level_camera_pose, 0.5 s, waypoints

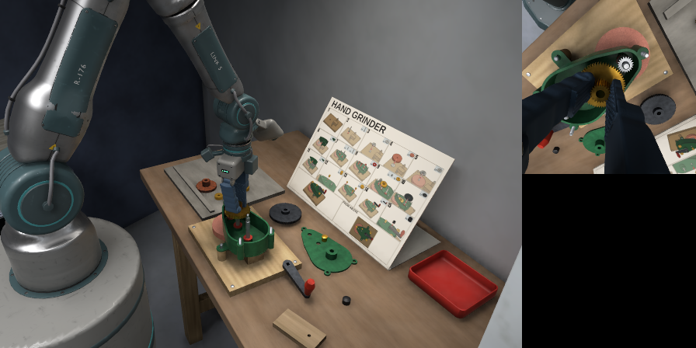R -49 633 868, 1 100 0, 41 0 91, 20. Base. Camera 759, 0 54 84, 100 -1 0
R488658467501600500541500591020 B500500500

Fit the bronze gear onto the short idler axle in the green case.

R488661467501600500541500591010
